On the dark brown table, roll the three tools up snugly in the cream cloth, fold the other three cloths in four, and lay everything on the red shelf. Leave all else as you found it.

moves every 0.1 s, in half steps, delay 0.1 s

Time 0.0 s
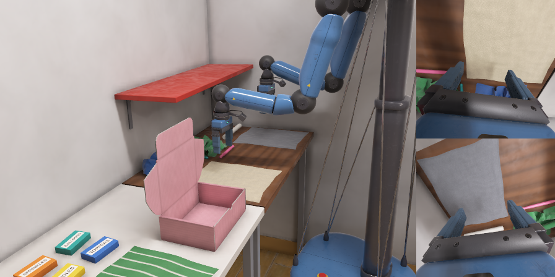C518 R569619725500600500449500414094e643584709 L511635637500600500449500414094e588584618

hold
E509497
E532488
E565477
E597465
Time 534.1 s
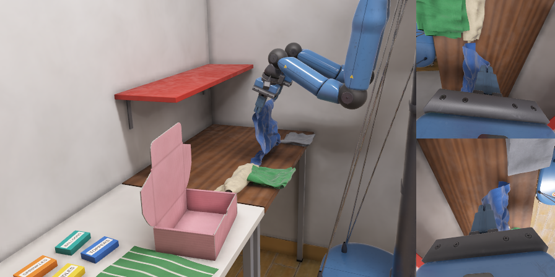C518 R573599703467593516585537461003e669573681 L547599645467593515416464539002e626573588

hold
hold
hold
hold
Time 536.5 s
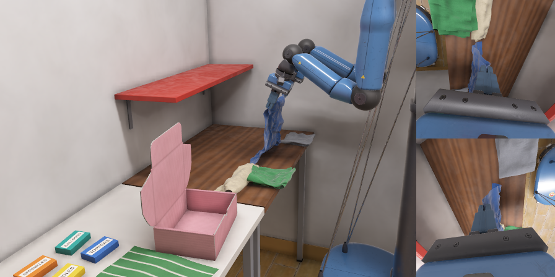C518 R586594699464592516583540462003e679573680 L559594642464592516417460539002e634573583

R519486494 L519486494501500502500
R517484494 L517484494
R517484494501500502500 L517484494
R517484494 L515484493501498502500
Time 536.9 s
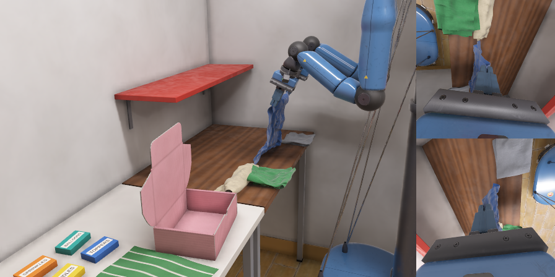C518 R591590698463591517583541462003e683573679 L564590640463591517417459539002e637573580

R515484493501500502500 L515484493
R513482494 L513482494501500502500
R511482495501500502500 L511482495
R511480495 L512480497501500502500
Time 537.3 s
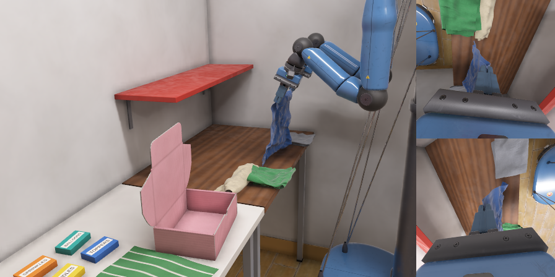C518 R594587697462591517582542462003e685573679 L567587639462591517417458538002e638573579

R511478495501500502500 L512478497502500504500
R509476496 L509476496
R507476497501500502500 L508476494501500502500
R505476498502500504500 L507478497501500502500
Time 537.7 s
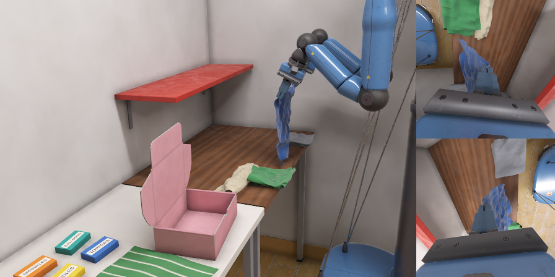C518 R596582696461590518582543462003e685573679 L569582638460590518418456537002e638573578

R505480498 L505480498
R504486498 L504484498
R502492499 L500490500
L500496500501500502500
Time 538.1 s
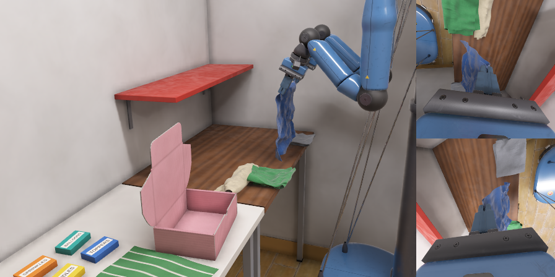C518 R597578695459589519581545463003e685573679 L570578637460590519419455537002e637573579

R500498500
hold
hold
hold
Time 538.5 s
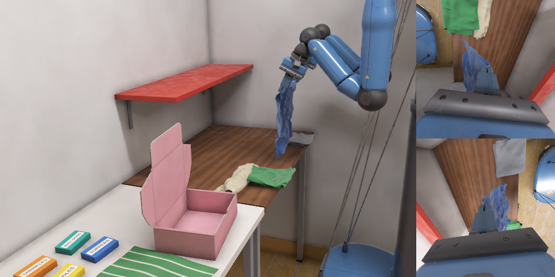C518 R597578695459589518581545463003e684573679 L570578637459589519419455537002e638573579

hold
hold
hold
hold
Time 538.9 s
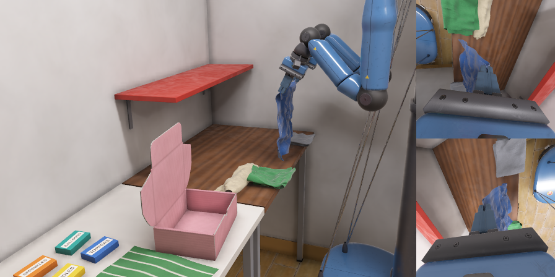C518 R597578695459589518581545463003e684573679 L570578637459589519419455537002e638573579

hold
hold
hold
hold
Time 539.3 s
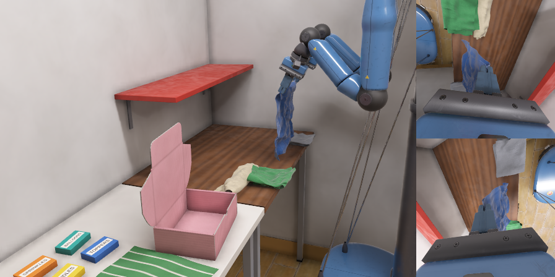C518 R597578695459589518581545463003e684573679 L570578637459589519419455537002e638573579

hold
hold
R502502499 L503502501
R506508499 L504508500
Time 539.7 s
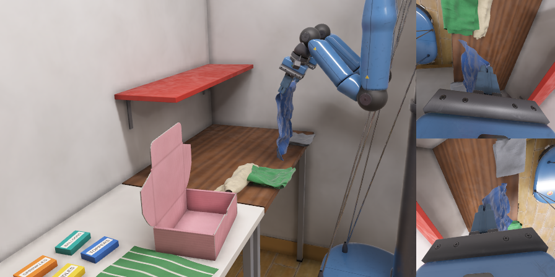C518 R597578695459589518581545463003e684573679 L570578637459589519419455537002e638573579

R509514500 L508514498499500498500
R511520499 L511520499
R509524500499500498500 L510524502
R507524501 L506522504499500498500
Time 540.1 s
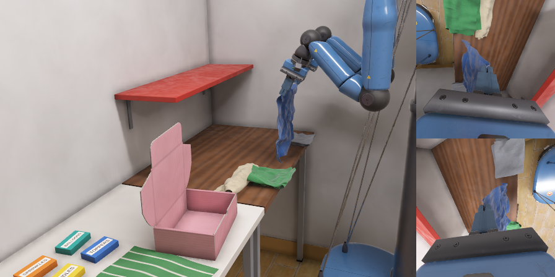C518 R599582695460590518581544463003e689573679 L572582637460590518418456537002e640573576

R500518504499500498500 L499520503
R494516505 L493516503499500498500
R484512507498500496500 L484512507499500498500
R476510511 L476510511498500496500
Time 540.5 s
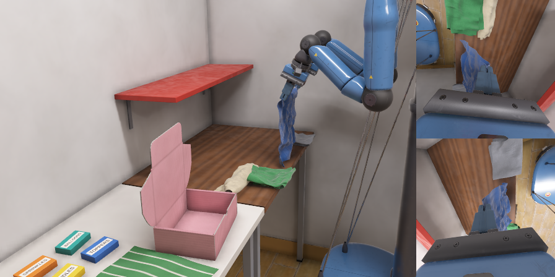C518 R599585696461590518582543462003e690573678 L572585638461590518418457538002e640573576

R471510513499500498500 L473510512
R471512513499500498500 L471510513499500498500
R475510512498500496500 L475510512499500498500
R478510510 L478512510498500496500
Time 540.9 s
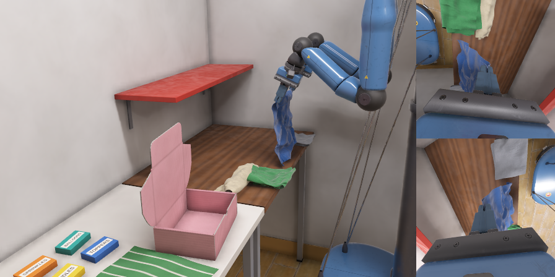C518 R592588699463592517583540462003e682573679 L565588641463591517417459538002e635573581

R478512510499500498500 L479512512
R478514510499500498500 L480512509499500498500
R480514509499500498500 L480514509499500498500
R480514509498500496500 L478514510499500498500
